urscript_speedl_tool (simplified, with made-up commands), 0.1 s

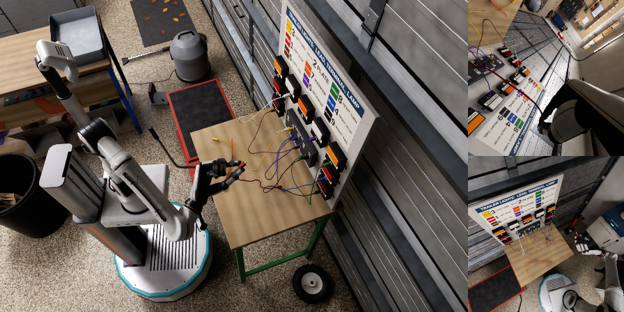R -45 1045 608, 92 -21 32, -33 0 94, 0, tips 21 52 176, 23 80 178, 9 64 89, -14 61 79, -31 59 72. Base. Camera 1564, -5 85 53, 100 5 0

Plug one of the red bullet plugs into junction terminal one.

speedl(in_tool([-0.135, 0.036, -0.013, -0.17, -0.13, 0.04]), a=5)
rq_move(255)
set_thumb([0.000, 0.000, 0.000])
set_index([0.000, 0.000, 0.000])
set_middle([0.000, 0.000, 0.000])
set_ring([0.000, 0.000, 0.000])
set_little([0.000, 0.000, 0.000])
set_base([0.000, 0.000, 0.00])
